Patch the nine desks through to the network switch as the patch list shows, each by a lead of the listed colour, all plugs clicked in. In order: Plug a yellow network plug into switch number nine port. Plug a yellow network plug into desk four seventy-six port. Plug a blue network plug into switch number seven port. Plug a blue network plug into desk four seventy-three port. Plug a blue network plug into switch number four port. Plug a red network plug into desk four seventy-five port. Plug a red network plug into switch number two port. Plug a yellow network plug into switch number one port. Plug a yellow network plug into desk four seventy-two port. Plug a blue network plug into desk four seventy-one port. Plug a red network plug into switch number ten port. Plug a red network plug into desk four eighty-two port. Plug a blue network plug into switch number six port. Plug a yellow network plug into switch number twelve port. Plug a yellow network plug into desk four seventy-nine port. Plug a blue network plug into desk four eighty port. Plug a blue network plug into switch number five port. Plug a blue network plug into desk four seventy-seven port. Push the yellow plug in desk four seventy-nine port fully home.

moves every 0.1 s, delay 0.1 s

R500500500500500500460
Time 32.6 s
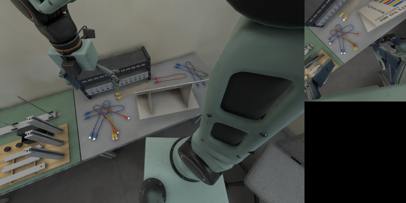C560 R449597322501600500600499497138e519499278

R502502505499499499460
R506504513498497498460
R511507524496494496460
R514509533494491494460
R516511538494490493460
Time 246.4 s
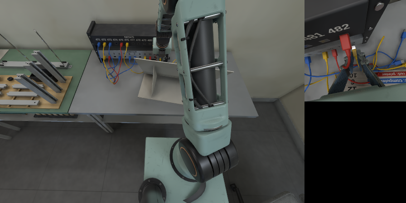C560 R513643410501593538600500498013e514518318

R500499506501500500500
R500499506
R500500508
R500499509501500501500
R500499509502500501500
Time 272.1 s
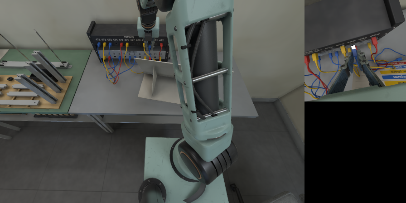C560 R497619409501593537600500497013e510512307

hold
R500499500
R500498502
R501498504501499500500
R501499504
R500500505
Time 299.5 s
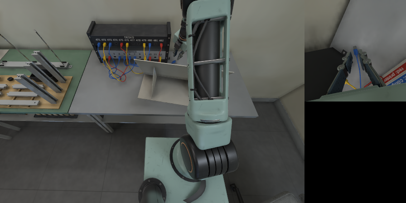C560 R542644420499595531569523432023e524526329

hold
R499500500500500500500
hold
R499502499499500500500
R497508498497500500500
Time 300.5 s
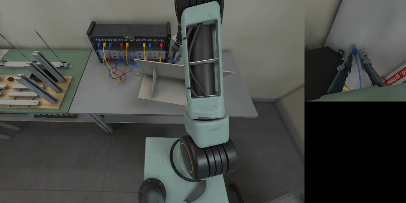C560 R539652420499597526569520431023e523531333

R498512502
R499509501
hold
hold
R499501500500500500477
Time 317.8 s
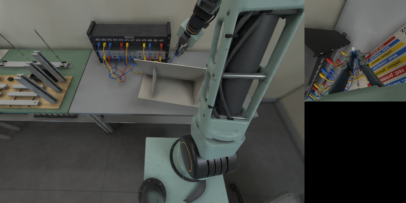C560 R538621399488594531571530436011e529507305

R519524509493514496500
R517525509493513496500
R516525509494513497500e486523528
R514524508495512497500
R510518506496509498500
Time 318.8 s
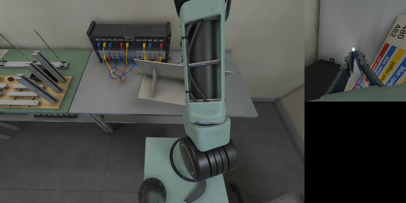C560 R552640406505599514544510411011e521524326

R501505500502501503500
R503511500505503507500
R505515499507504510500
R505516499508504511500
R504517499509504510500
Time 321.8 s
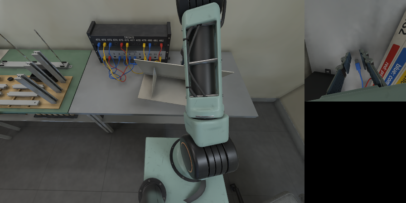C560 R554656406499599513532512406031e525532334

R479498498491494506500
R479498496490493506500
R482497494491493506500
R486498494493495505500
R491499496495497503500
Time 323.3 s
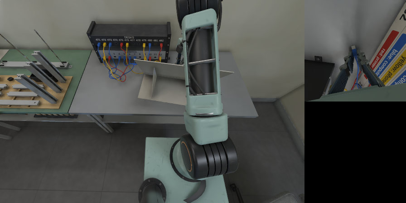C560 R543654403488599493543499410013e526537338

hold
R500489500
R499478500501498499500
R497470499502494497500
R494467498503490495500
R492467497504486493500
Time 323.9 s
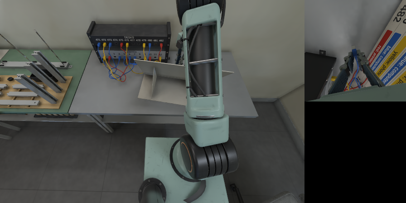C560 R542644403491599495548500412013e525532335

R491468496505483491500
R489470495506482491500
R486469494506481492500
R483470493506482493500
R479471493506482494500
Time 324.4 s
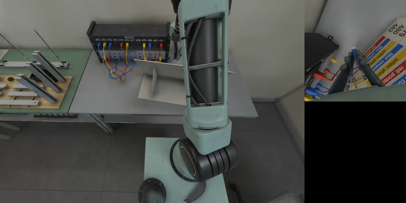C560 R536627400506600506574500433013e517519320

R476472493506482496500
R474474492505483497500
R471476492505484497500
R468478493505485497500
R466483495504486498500
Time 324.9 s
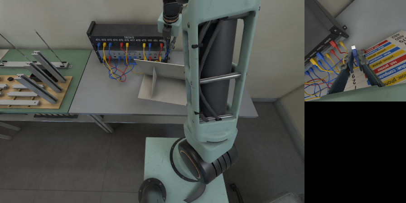C560 R521613396509597520592500460013e516508304

R465489498503488499500
R464495500503491499500
R462499501504492500500
R461500501504492500500
R462501502503492500500e486503497
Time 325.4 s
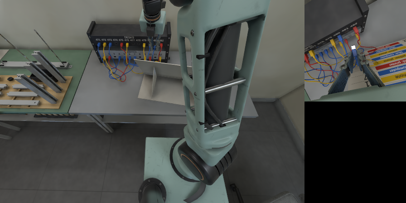C560 R502608396506596529598500479013e513506297

R462503504503493500500e485505500
R464504506504493500500
R469507508504494500500
R472509511503495500500
R474511513503496500500
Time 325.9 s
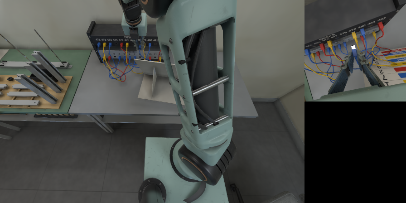C560 R482611399503593535600500491013e506509297

R476512515503497501500
R479512515503497501500
R483512515502497500500
R490510514
R496507511
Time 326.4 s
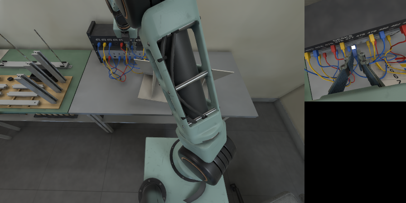C560 R471617407502592539600499497013e498515304

R499504506501500501500
hold
hold
hold
hold
R501499502
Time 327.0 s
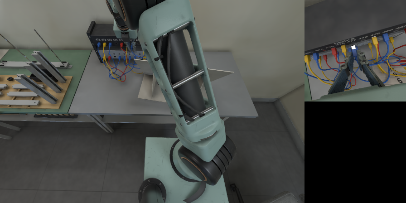C560 R471619409501592540600500497013e497517306

R502498504500499500500
R502499505
R500500504
R500500505
R500500506
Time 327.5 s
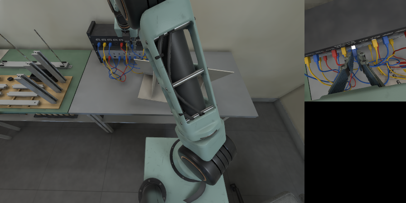C560 R471618411501592540600500498013e498518308

R500500506
R500499506
R500499508502500500500
R500499509
R500499509
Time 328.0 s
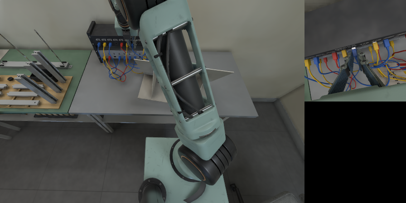C560 R471619413501592540600500498013e497519310

R500499511503500500500
R500499512
R500498511503500500500
R500498512504500500500
R500498514
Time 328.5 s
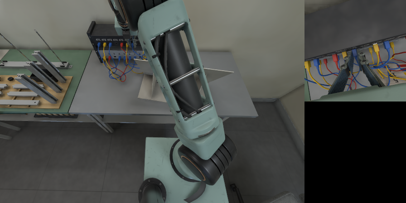C560 R471619415502592540600499498013e497520311

R500497516504500501500
R500502502500500500500
hold
hold
hold
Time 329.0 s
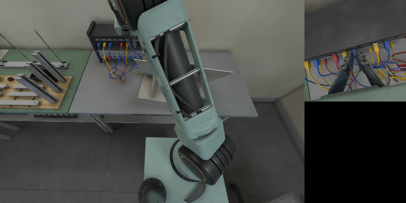C560 R471619415502592540600499498013e496520311

hold
hold
R500501501
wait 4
R500500500
hold
hold
hold
R500500500500500500510
R500500500500500500506
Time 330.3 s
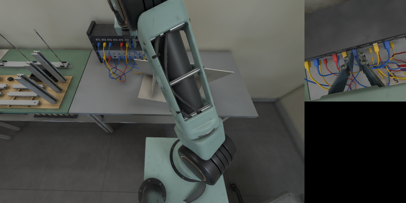C560 R471619415502592540600499498013e497520310

hold
hold
R500497499
R500490495499500500500
R500481491
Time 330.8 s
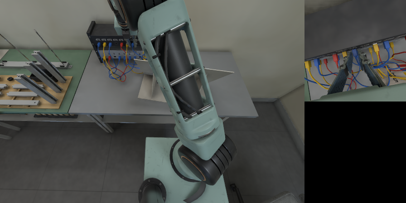C560 R471618414502592540600499498019e497520310

R499471488498500501500
R501466486496500501511
R503462489494500501500
R504463493493500500500
R505465497492500500500
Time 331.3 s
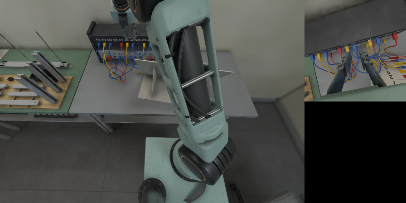C560 R472600408501594534600500498030e502514305

R505471498492500500500
R504481499494500500500
R502489500
R500495500499501500500
hold
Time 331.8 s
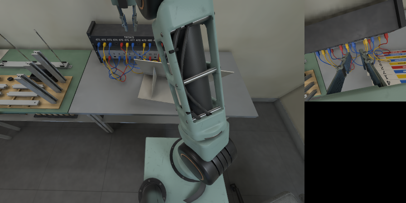C560 R474589407500597525600500498030e504514307

hold
hold
R506508502501500500491
R512517503502500500500
R519525504504500500500
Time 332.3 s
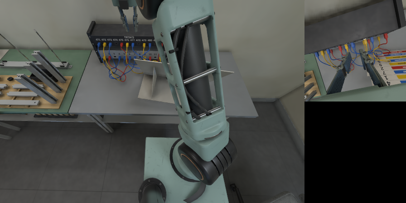C560 R476591408501597525600500497026e504514308

R523528505505500500500
R523528505505500500500
R520526504504500500500
R515519503503500500500
R510512502502500499500
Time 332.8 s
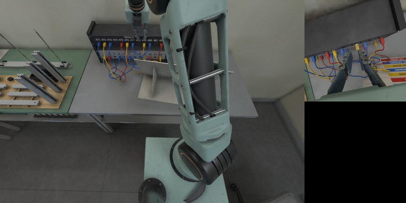C560 R487605410501595533600500498021e507512306

hold
R500501500
R500500500
hold
R500501500
R500509503
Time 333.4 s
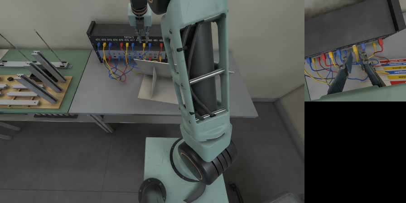C560 R488608410501594534600499498021e508512306

R500517506
R500519506
R500516505
R500513504
R500510504
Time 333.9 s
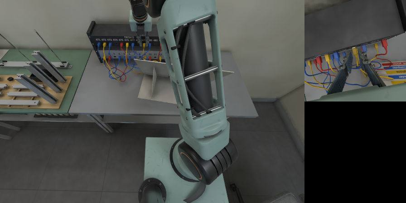C560 R488616413502594534600499498021e506515310

R501505502
hold
R500500500
hold
R500501500500500501479
hold
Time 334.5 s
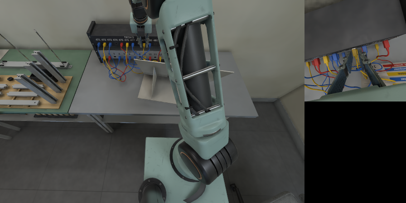C560 R488618414501594534600499498021e506516312

hold
hold
hold
hold
hold
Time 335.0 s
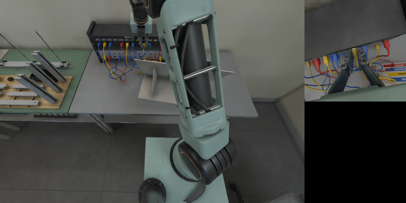C560 R488618414501594534600500498013e506516312

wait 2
R500499501
R500499503
R500499504
R500499506
R500499508
R500499510
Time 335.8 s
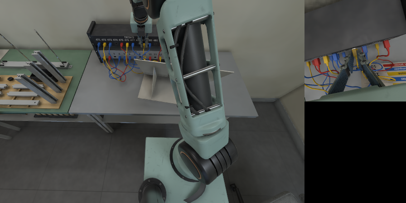C560 R488618414501594533600500498013e506517313

R500498511
R500498512
R500498513
hold
hold
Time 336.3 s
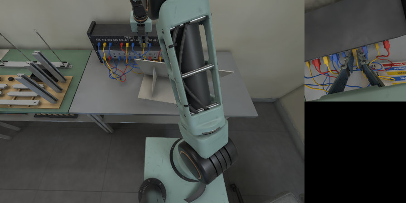C560 R488618415501595531600500497013e506518315

R500502502500500500500
hold
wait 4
R500501501
hold
hold
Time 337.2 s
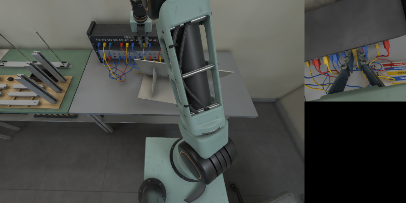C560 R488618414501595531600500497013e506518314

hold
R500500500
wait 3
R500500500500500500510
R500500500500500500506
hold
hold
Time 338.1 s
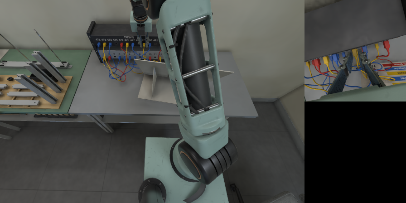C560 R488618414501595531600500497023e506518313

R500498499
R500491496
R499482491501500500500
R498472487502500500500
R496466486501500500511
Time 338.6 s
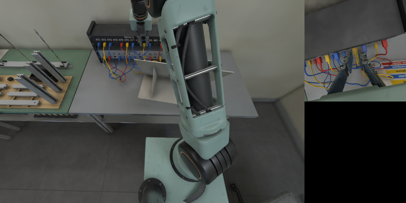C560 R488614412501595532600500497019e507515311

R490463489498500500500
R483462493496500500500
R480465496494500500500
R482470498494500500500
R486480500496500500500
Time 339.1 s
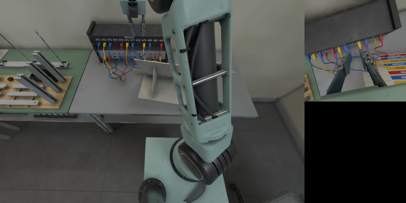C560 R482594407501596528600500498030e508512305

R491488500498500500500
hold
hold
hold
R500500500
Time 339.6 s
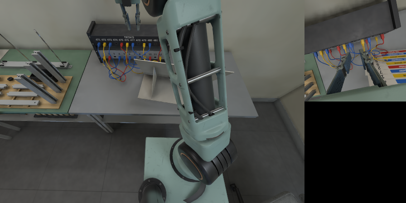C560 R478587407501597524600500497030e506513307

hold
hold
hold
hold
hold
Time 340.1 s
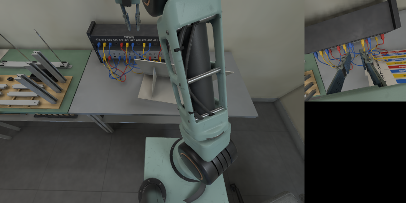C560 R478587407501597524600500498030e506513307

hold
hold
hold
hold
hold
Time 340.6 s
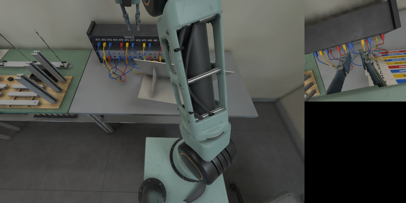C560 R478587407501597524600500498030e506513307

done
